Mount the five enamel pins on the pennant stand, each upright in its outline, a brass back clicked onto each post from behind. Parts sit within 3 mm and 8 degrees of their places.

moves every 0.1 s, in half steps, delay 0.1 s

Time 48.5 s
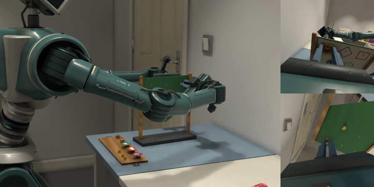C511 R544569659456500590432565466010e515570556 L541572664543500410410500457029e444571697

hold
hold
R497500507
R493500512
R492500516
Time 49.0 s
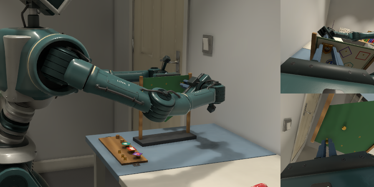C511 R543569660456500590432565466010e514570557 L541572664543500410410500457029e444571697

R492500516
R494500515502500501500
R496500511
R497500507
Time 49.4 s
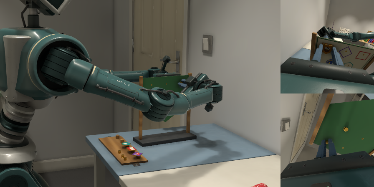C511 R541569663456499590431565467010e514570559 L541572664543500410410500457029e444571697

hold
hold
R497500503 L501500496
R493500506 L502500494
R490498509500498500500 L502500488500502500500
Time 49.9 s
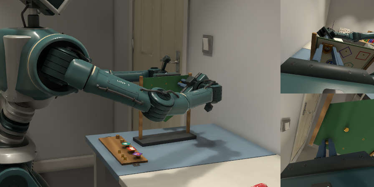C511 R541569664456499590431565467010e514570559 L541572663543500410410500457029e444571697

R487498512 L505500482
R485498516 L506498479
R483498517 L507498477500502500500
hold
hold
